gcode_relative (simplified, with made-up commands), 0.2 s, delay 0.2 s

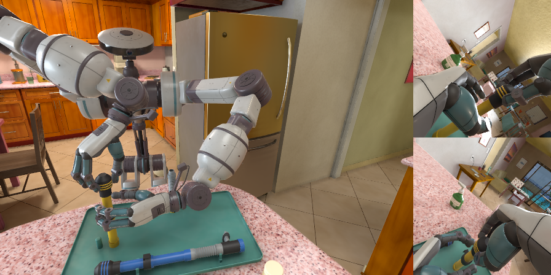R 650 -16 241, 3 -3 -100, 59 -81 4, 32, tips 20 30 153, 30 82 154, 5 83 154. L 651 -11 167, -42 -91 -4, -91 42 1, 48, tips 21 -24 153, 30 -92 155, 6 -92 155. Camera 1204 165 585, -91 17 -38, 17 98 2

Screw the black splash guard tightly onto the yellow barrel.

T1 G91 G1 X0.0 Y-0.1 Z0.0 A0.0 B0.0 C0.0 S17.2
T2 G91 G1 X0.0 Y-0.1 Z0.0 A0.0 B0.0 C0.0 S46.1
T2 M100 (thumb) 0.1 -1.7 -0.2
T2 M100 (index) 0.0 3.4 -0.3
T2 M100 (middle) 0.0 1.9 0.0
